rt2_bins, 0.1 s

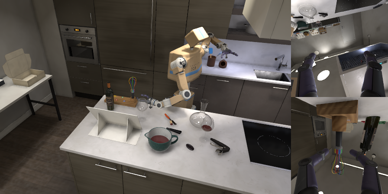R -178 -579 122, -100 -8 0, 8 -100 0, 56, tips 0 -37 146, 0 36 147. L 328 246 434, 57 -82 -7, 81 54 20, 126, tips 0 75 146, 0 -74 147. Base. Camera 923 -1862 1190, -53 66 -53, 77 63 2

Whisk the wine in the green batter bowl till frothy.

0 122 128 128 128 128 128 162 128 128 128 128 128 128 128 128 128 128 128 128 0 128 128 128 128 128 128 128 128 128
